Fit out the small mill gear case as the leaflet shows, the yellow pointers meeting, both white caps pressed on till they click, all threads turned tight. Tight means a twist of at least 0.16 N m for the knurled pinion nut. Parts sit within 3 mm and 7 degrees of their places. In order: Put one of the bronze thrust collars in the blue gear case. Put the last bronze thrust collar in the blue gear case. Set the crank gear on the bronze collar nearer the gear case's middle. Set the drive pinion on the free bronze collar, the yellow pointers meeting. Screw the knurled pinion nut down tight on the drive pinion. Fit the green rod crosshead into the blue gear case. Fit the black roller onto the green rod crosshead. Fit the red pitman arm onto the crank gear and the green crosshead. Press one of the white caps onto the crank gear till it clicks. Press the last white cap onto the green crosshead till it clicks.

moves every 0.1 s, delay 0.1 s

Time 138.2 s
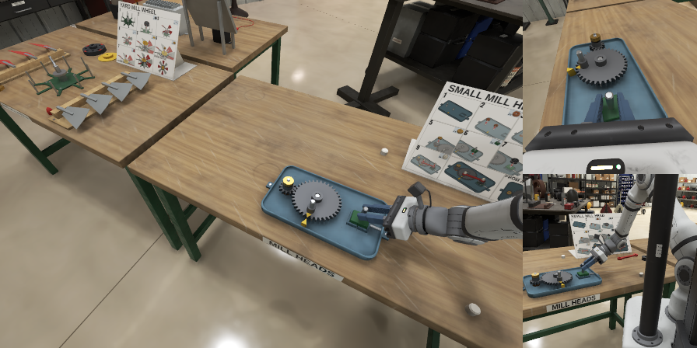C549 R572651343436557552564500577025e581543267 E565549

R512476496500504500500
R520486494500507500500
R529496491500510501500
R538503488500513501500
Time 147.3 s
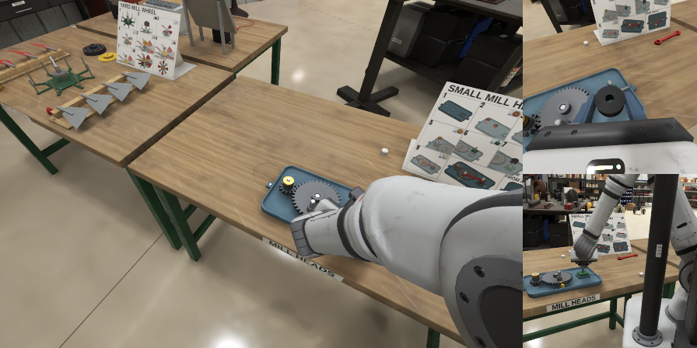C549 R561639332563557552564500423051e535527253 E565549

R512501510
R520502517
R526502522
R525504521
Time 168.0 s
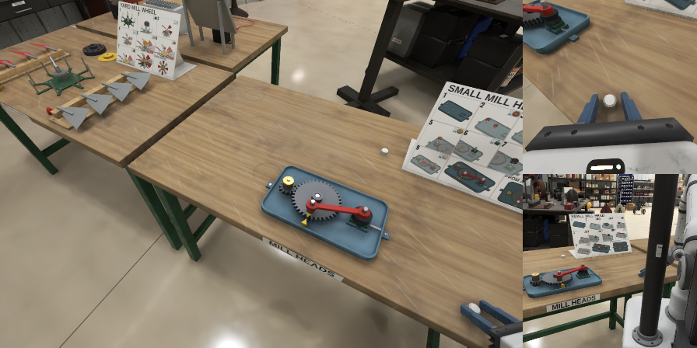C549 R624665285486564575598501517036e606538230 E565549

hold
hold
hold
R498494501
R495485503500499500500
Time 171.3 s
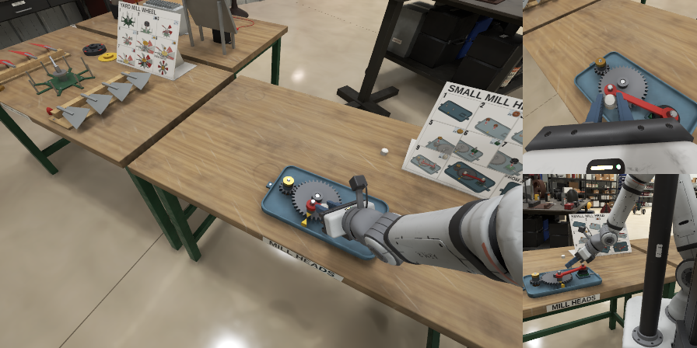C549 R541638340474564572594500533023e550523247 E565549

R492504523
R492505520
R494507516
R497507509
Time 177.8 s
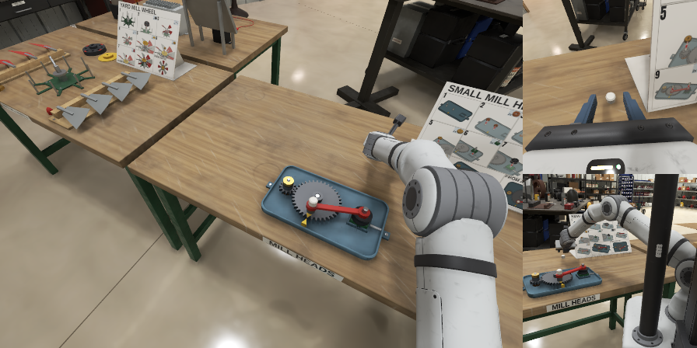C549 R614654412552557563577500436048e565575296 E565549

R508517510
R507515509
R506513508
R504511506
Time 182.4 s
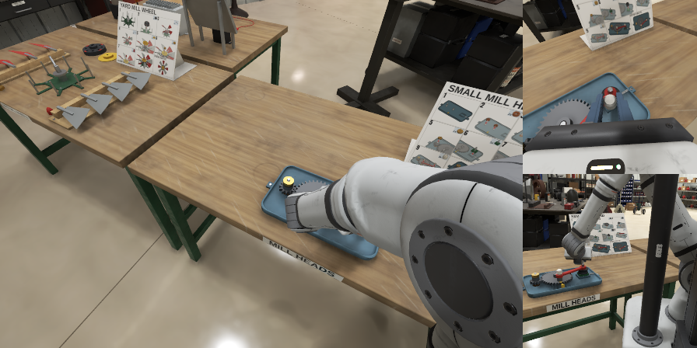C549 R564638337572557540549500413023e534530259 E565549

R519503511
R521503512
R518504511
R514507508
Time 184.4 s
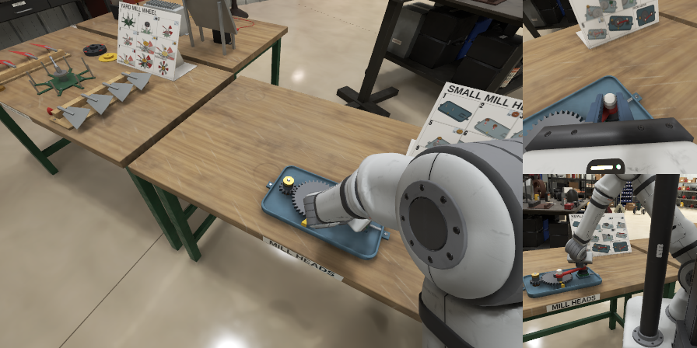C549 R575648344571558540549500413023e539537269 E565549

hold
R501508500499500501500
R500505500
R500501500500500500500
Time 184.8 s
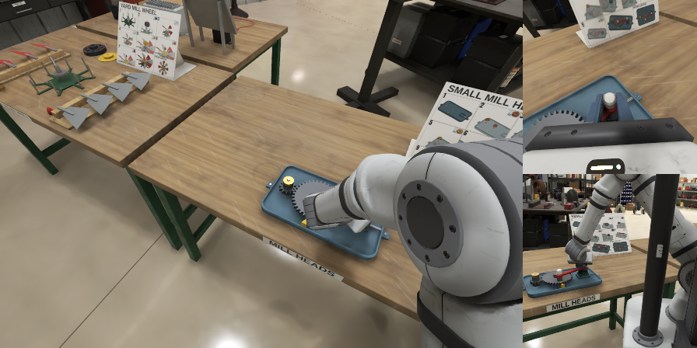C549 R575648344571558540549500413023e538537269 E565549

R500498500
R500497500
hold
hold
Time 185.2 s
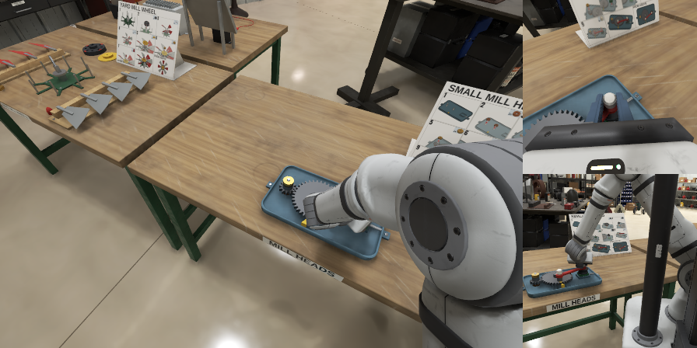C549 R575648343571558540549500413023e538536268 E565549

R500499500
R500501500501500499512
hold
R500501500
hold
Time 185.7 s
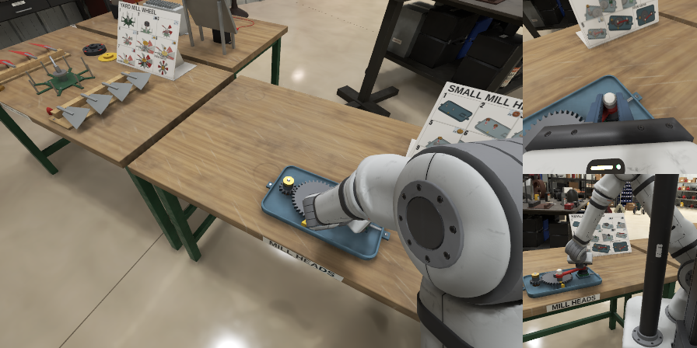C549 R575648343571557540549500413028e538537269 E565549

hold
hold
R500499500
R499493500
R498486499
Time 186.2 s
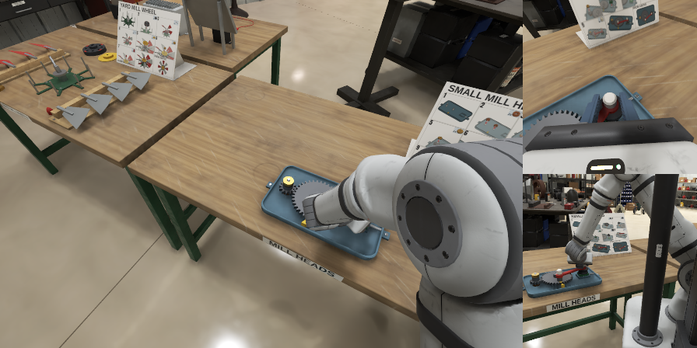C549 R575648343571557540549500413035e538537269 E565549

R497480499
R495477498
R492476498
R490475496500500500540
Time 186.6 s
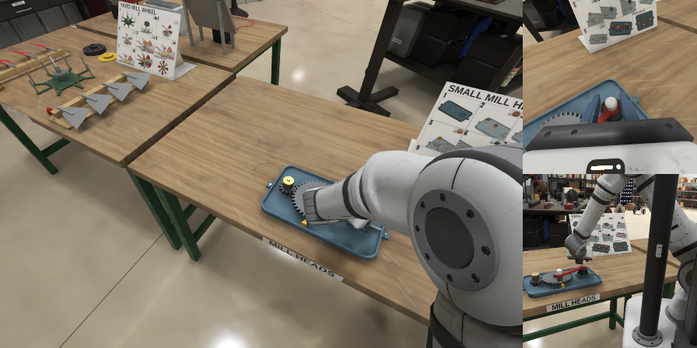C549 R574641343571557540549500413035e538533264 E565549

R488474494500500500540
R486474493500500500540
R485475492500500500534
R486475492
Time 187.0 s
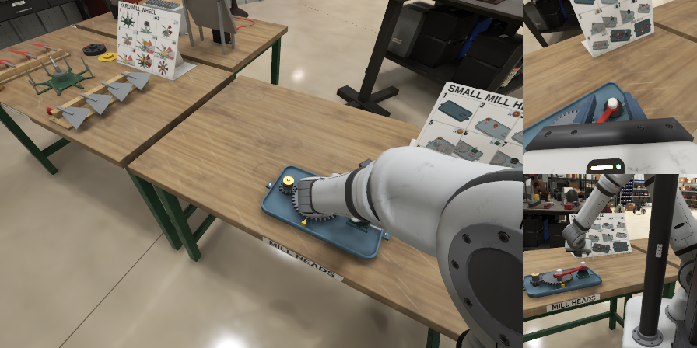C549 R569630341571557540549500413055e537528255 E565549

R487476491
R487478491
R489482491
R491485493
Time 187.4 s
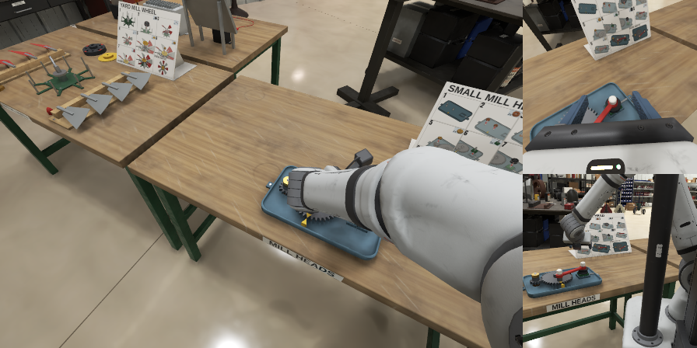C549 R563621337571557540549500413080e536524247 E565549

R494488494
R495490496
R497495497
R499498499
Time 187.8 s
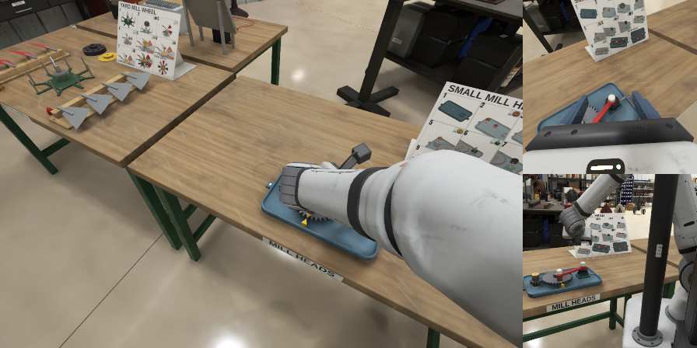C549 R560615335571557540549500413080e536522242 E565549

hold
hold
hold
hold
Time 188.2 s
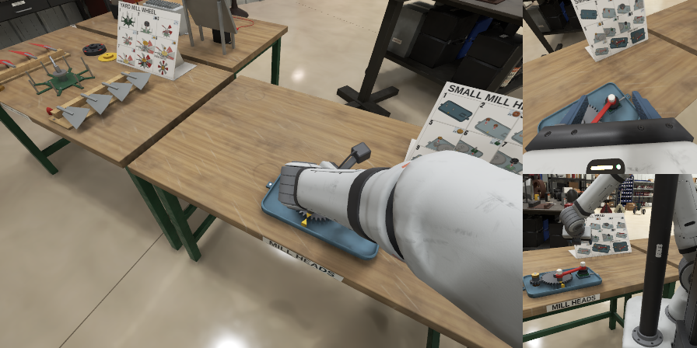C549 R560615334571557540549500413080e536522242 E565549

hold
hold
hold
hold
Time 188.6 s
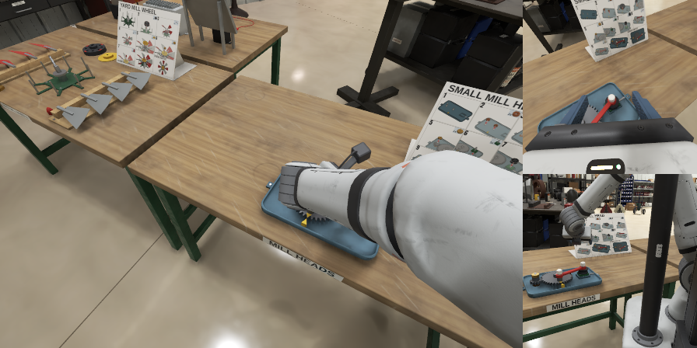C549 R560615334571557540549500413080e536522242 E565549

done
